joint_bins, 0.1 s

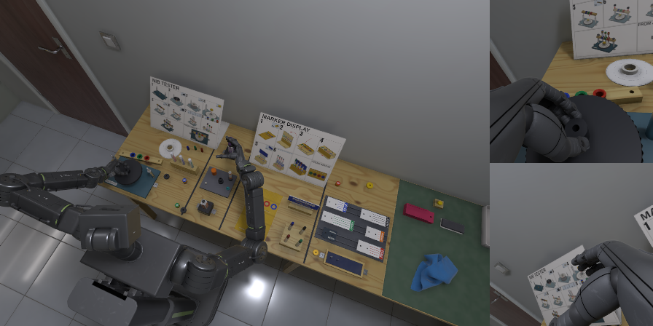R joints 32 26 -15 108 -108 51 -118, 565 -70 339, 2 99 -12, 100 -2 -2, 81, tips 13 -10 103, 18 89 104, 3 90 105, -11 90 102, -24 88 86. L joints 14 104 -62 124 -10 -21 146, 384 402 93, 24 -41 -88, -86 -50 0, 20, tips 13 -21 104, 20 -54 105, 4 -55 105, -8 -36 47, -18 -35 43. Torso joints 749. Base. Camera 53 -374 1382, 41 16 -90, 37 -93 0

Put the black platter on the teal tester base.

128 128 128 128 128 128 128 255 128 128 128 128 128 128 128 128 128 128 128 128 128 128 128 128 126 128 127 128 127 127 17 128 128 128 128 128 128 128 128 128 128 128 128 128 128 128 128 128 128 128
